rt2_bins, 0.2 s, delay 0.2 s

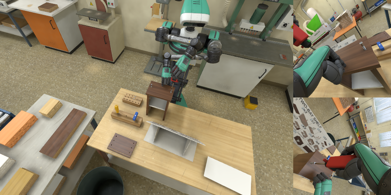R 566 8 518, 0 -41 -91, 100 1 -1, 37, tips 14 19 124, 21 71 126, 4 72 126, -12 69 122, -28 68 109. L 518 -74 335, 32 6 -95, -91 -25 -32, 0, tips 21 -44 80, 17 -48 124, 6 -44 75, -10 -40 66, -22 -39 60. Base. Camera 1312 44 1209, -58 -18 -80, -33 94 3

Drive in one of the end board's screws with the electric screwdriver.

0 128 128 126 128 128 128 201 130 136 121 128 122 125 128 125 127 128 127 128 128 127 128 128 128 128 128 128 128 255 128 128 128 128 128 128 128 128 128 128 128 128 128 128 128 128 128 128
